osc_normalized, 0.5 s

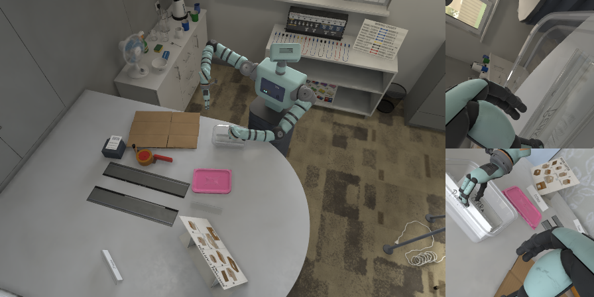R 386 -322 1243, 0 0 -100, 79 62 0, 64, tips 13 1 105, 18 77 106, 4 77 106. L 423 -94 1114, 8 -27 -96, 83 55 -9, 39, tips 13 -13 105, 18 -65 106, 3 -65 106. Base. Camera 1437 661 2758, -44 -36 -82, -61 79 -2

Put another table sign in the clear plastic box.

[0.000, 0.000, 0.000, 0.000, 0.000, 0.000, -0.58, 0.000, 0.000, 0.000, 0.000, 0.000, 0.000, 0.000, 0.000, 0.000, -0.073, 0.311, 0.491, -0.041, 0.070, 0.299, -0.34, 0.000, 0.039, 0.000, 0.000, -0.040, 0.000, 0.000, -0.045, 0.000, 0.000, 0.000, 0.000]
